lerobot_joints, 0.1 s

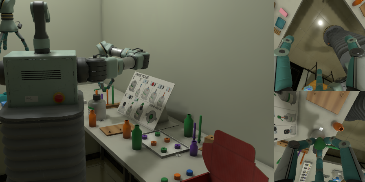R joints 88 49 -81 94 -132 120 87, 522 -294 216, -1 0 -100, -14 99 0, 27, tips 0 -20 146, 19 11 146, -19 11 146. L joints 130 40 -92 101 -105 135 -75, 406 200 473, 0 0 -100, 0 -100 0, 142, tips 0 82 147, 71 -41 147, -71 -41 147. Torso joints 380. Base. Camera -1294 -147 687, 95 -18 -26, -19 -98 1
{"right_j1.pos": 88.0, "right_j2.pos": 48.5, "right_j3.pos": -81.2, "right_j4.pos": 94.4, "right_j5.pos": -131.7, "right_j6.pos": 120.3, "right_j7.pos": 86.6, "right_grip.pos": 19, "right_thumb_x.pos": 0.0, "right_thumb_y.pos": -20.2, "right_thumb_z.pos": 145.7, "right_index_x.pos": 19.2, "right_index_y.pos": 11.1, "right_index_z.pos": 145.7, "right_middle_x.pos": -18.7, "right_middle_y.pos": 11.1, "right_middle_z.pos": 146.0, "left_j1.pos": 129.9, "left_j2.pos": 40.0, "left_j3.pos": -92.1, "left_j4.pos": 100.9, "left_j5.pos": -105.4, "left_j6.pos": 135.4, "left_j7.pos": -75.1, "left_grip.pos": 100, "left_thumb_x.pos": 0.0, "left_thumb_y.pos": 82.0, "left_thumb_z.pos": 146.6, "left_index_x.pos": 71.1, "left_index_y.pos": -41.0, "left_index_z.pos": 146.5, "left_middle_x.pos": -71.1, "left_middle_y.pos": -41.0, "left_middle_z.pos": 146.5, "t1.pos": 380.2, "forward.pos": 0.0, "left.pos": 0.0, "turn_left.pos": 0.0}

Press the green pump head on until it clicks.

{"right_j1.pos": 92.0, "right_j2.pos": 39.9, "right_j3.pos": -82.9, "right_j4.pos": 82.0, "right_j5.pos": -131.7, "right_j6.pos": 121.9, "right_j7.pos": 82.7, "right_grip.pos": 9, "right_thumb_x.pos": 0.0, "right_thumb_y.pos": 4.2, "right_thumb_z.pos": 131.9, "right_index_x.pos": -11.9, "right_index_y.pos": -6.8, "right_index_z.pos": 124.6, "right_middle_x.pos": 12.7, "right_middle_y.pos": -6.8, "right_middle_z.pos": 123.6, "left_j1.pos": 129.9, "left_j2.pos": 40.1, "left_j3.pos": -92.0, "left_j4.pos": 101.0, "left_j5.pos": -105.4, "left_j6.pos": 135.4, "left_j7.pos": -75.0, "left_grip.pos": 100, "left_thumb_x.pos": 0.0, "left_thumb_y.pos": 82.0, "left_thumb_z.pos": 146.6, "left_index_x.pos": 71.1, "left_index_y.pos": -41.0, "left_index_z.pos": 146.5, "left_middle_x.pos": -71.1, "left_middle_y.pos": -41.0, "left_middle_z.pos": 146.5, "t1.pos": 380.2, "forward.pos": 0.0, "left.pos": 0.0, "turn_left.pos": 0.0}
